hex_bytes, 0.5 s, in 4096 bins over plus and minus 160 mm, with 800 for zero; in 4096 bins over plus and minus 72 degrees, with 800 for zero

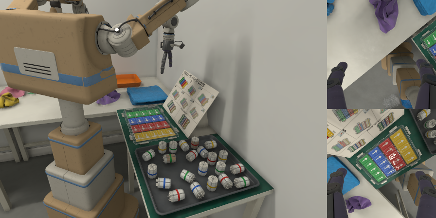R 31 287 1061, -1 100 0, -32 0 -95, 126, tips 0 -74 146, 0 74 147. L -489 261 1283, 0 100 0, 94 0 -34, 126, tips 0 75 146, 0 -74 147. Base. Camera 634, 2 45 89, 100 -5 0

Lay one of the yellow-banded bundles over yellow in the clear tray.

CF49C69AE8048023A60008008008008008008007FF80B7FE800800800000800800800800800800800800800
